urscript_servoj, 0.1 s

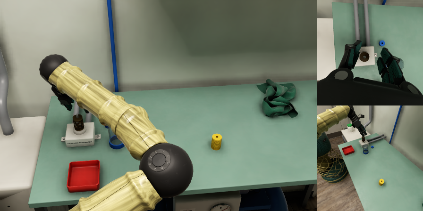R joints 118 36 84 113 -89 -77 -120, 712 -7 1058, 44 15 -89, 32 -95 0, 54. Torso joints 483. Camera -6 -762 1824, 68 41 -61, 52 -86 0
servoj([2.0557, 0.6272, 1.4735, 1.9664, -1.5503, -1.3429, -2.0942])
rq_move(132)
set_torso([0.483])

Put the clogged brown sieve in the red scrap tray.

servoj([2.0345, 0.6470, 1.4459, 2.0616, -1.6680, -1.2796, -2.0137])
